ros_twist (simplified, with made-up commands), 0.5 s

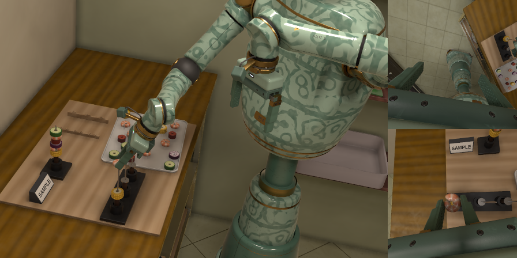R 519 -161 217, 40 -29 -87, -59 -81 0, 32. L 410 211 560, 0 0 -100, 0 -100 0, 110. Base. Camera 1271 1033 1254, -54 -64 -54, -80 58 12

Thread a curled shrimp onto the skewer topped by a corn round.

right_twist: {linear: {x: -0.001, y: -0.001, z: -0.110}, angular: {x: 0.00, y: -0.01, z: -0.01}}
right_gripper: {position: 0.028}
left_twist: {linear: {x: 0.000, y: 0.000, z: 0.000}, angular: {x: 0.00, y: 0.00, z: 0.00}}
left_gripper: {position: 0.110}
cmd_vel: {linear: {x: 0.000, y: 0.000}, angular: {z: 0.000}}
